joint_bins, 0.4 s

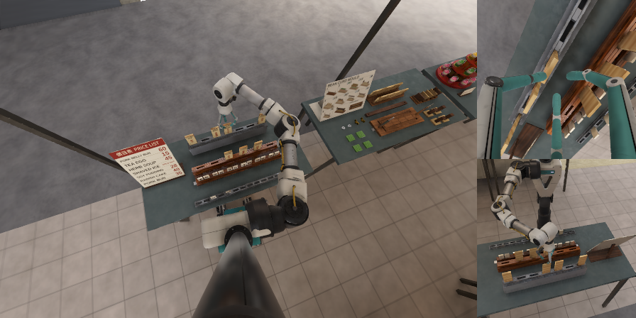R joints 83 22 -73 67 -102 100 35, 621 -58 271, -1 0 -100, -99 -14 1, 40, tips 0 -26 200, 23 13 200, -23 14 200. Torso joints 480. Base. Camera 34 -17 1159, 35 -7 -93, -20 -98 0

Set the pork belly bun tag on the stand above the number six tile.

121 127 125 123 124 119 126 58 128 128 128 128 128 128 128 128 128 128 128 128 128
